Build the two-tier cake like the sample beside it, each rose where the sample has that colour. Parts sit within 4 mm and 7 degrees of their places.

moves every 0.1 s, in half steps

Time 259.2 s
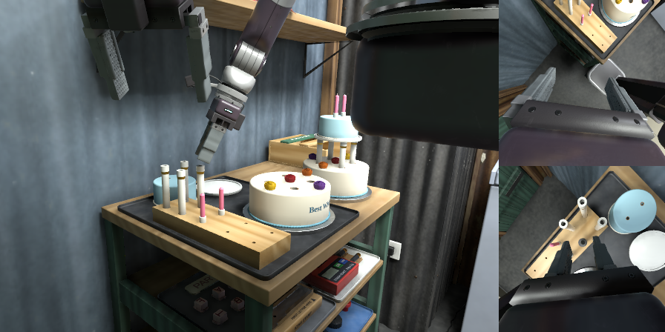C514 R475541435458590491478500598041e537434420 L476504356506591542599500485094e506392323

hold
hold
hold
hold
R496518499
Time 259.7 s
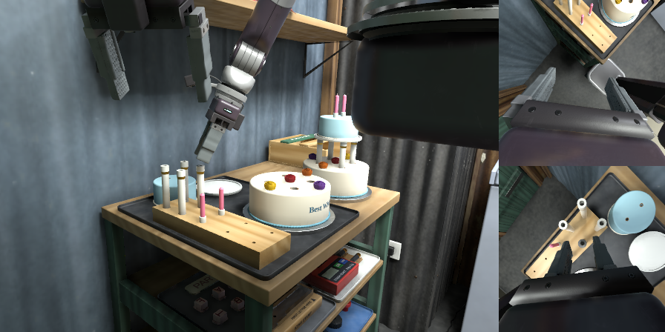C514 R475541435458590491478500598041e537434420 L476504356507591542599500485094e506392323

R487538497
R490546497
R494542498500500500494
R498528499
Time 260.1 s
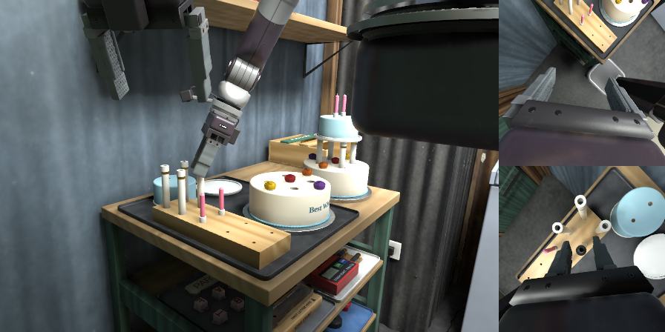C514 R472550435458590491478500598037e534443421 L476504356507591542599500485094e506392323

R501512498500500503494
R503502500500500503494
R503498500500500500494
hold
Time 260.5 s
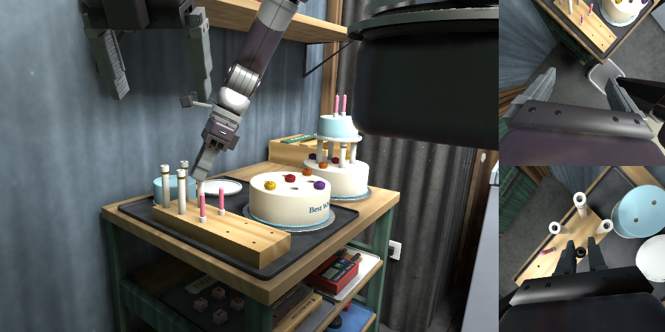C514 R472552435457590491478500598025e534445421 L476504356507591542599500485094e506392323

R503498500500500500494
hold
R503498500500500500494
hold
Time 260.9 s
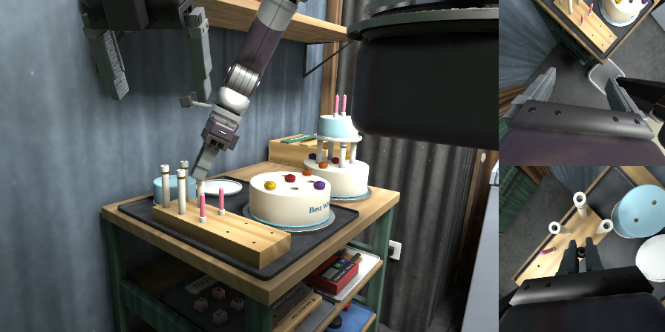C514 R472552435458590491478500598017e534445421 L476504356507591542599500485094e506392323

hold
R503490500
R503482500500500500494
R503470500
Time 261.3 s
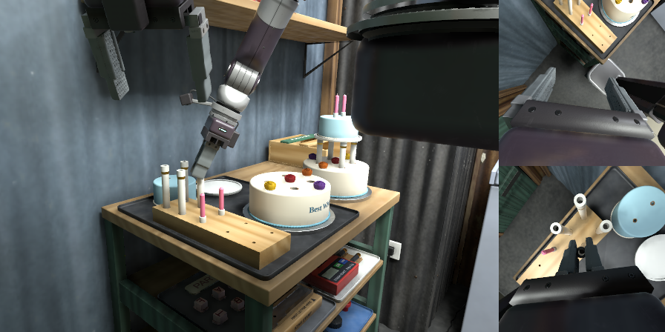C514 R472550435458590491478500598017e534443421 L476504356507591542599500485094e506392323

R504462498
R503456500
R503460500
R503474500
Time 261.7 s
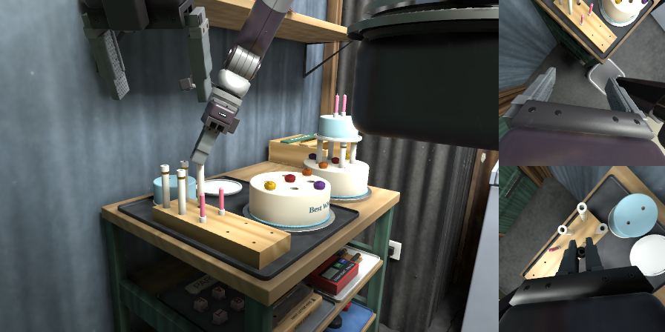C514 R472542435458590491478500598017e535436420 L476504356507591542599500485094e506392323

hold
hold
hold
hold
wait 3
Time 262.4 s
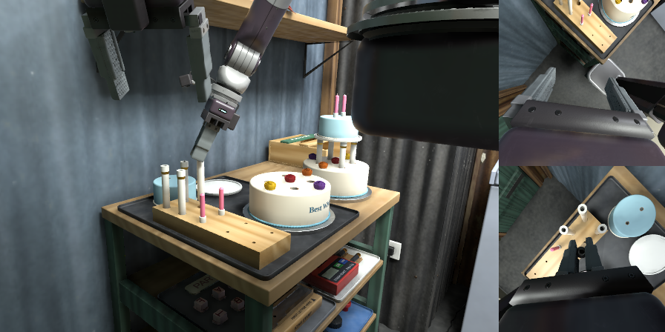C514 R472541435458590490478500598017e536435420 L476504356507591542599500485094e506392323

R510486500
R520474503
R548464510
R575462515
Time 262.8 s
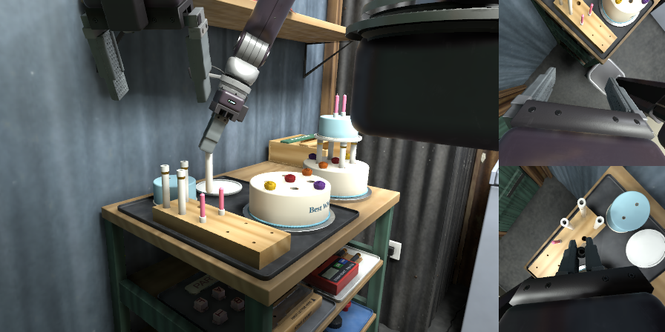C514 R479536436457590491478500598017e539430420 L476504356507591542599500485094e506392323

R594468520
R601476523500500500500
R604482523
R602484522
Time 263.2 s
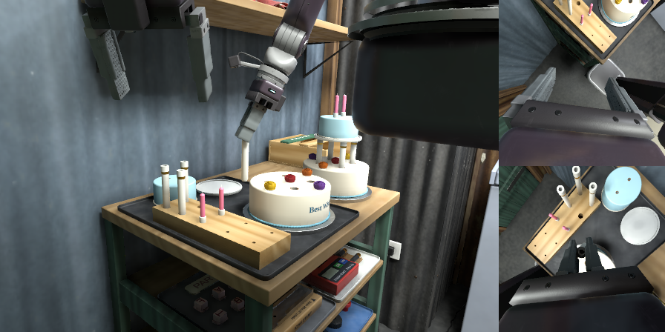C514 R500531441457590491478499598017e552421422 L476504356507591542599500485094e506392323

R599486519
R592488519
R573492514
R547496508
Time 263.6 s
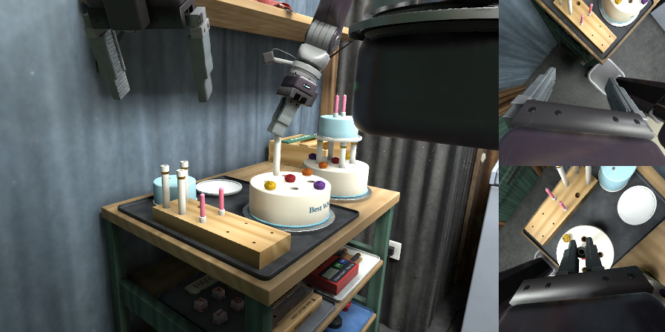C514 R517528445457590491478500598017e564417425 L476504356507591542599500485094e506392323

R522500504
R507500501
hold
hold
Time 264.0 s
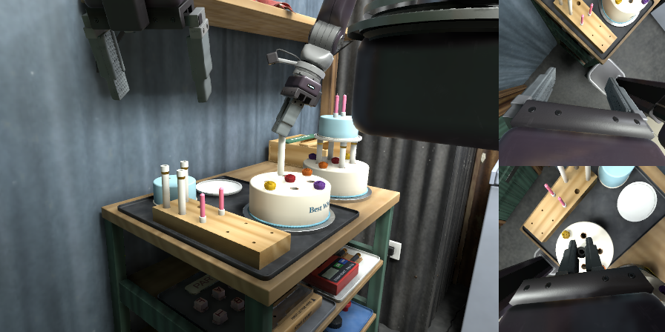C514 R518529446458590491478500598017e565416425 L476504356507591542599500485094e506392323

hold
R484500495
R466504491
R466506491
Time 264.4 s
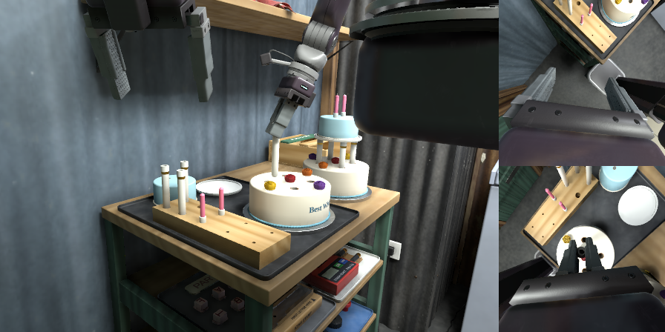C514 R514529444458590491478500598017e563417425 L476504356506591542599500485094e506392323

R475508493
R488510496
R498514499
R503520500
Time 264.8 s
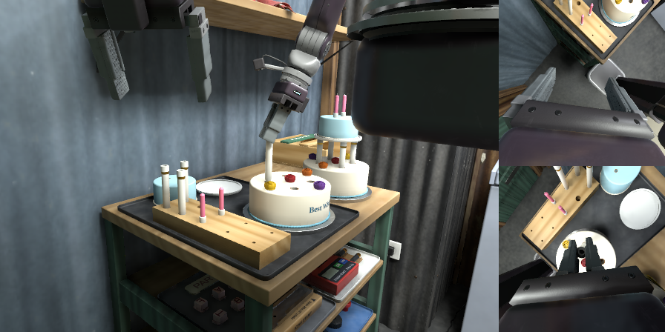C514 R511533444458590491478500598017e560420425 L476504356506591542599500485094e506392323

R503526500
R503534500
R503540500
R501538498
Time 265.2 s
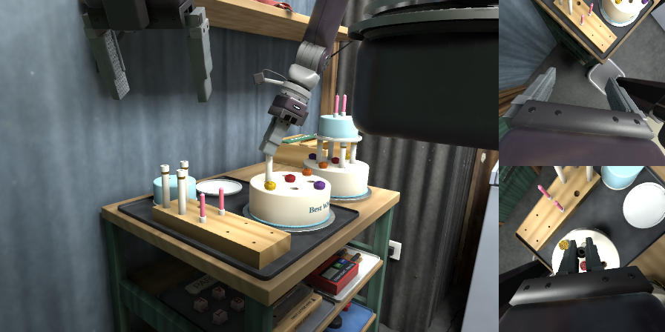C514 R511541444458590491478500598017e558426427 L476504356507591542599500485094e506392323

R501530498
R503520500
R503512500
hold
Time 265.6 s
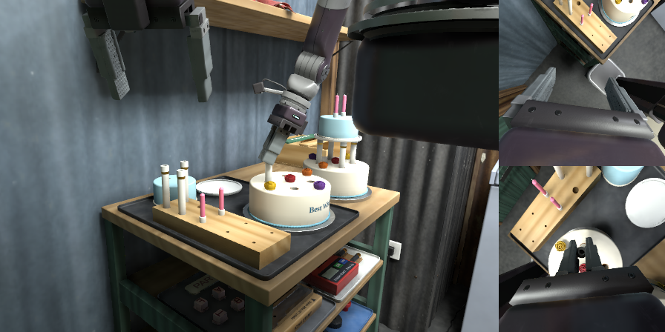C514 R511545444458590491478500598017e557431428 L476504356506591542599500485094e506392323

hold
hold
R503498500499500502523
hold
hold
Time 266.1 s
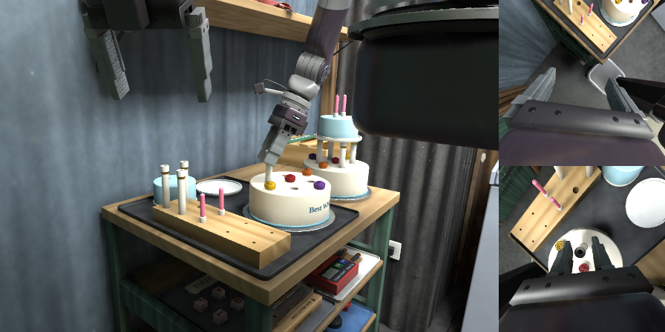C514 R511545444457590490478500598040e558431428 L476504356507591542599500485094e506392323

hold
R502492497
R504478498
R506462499
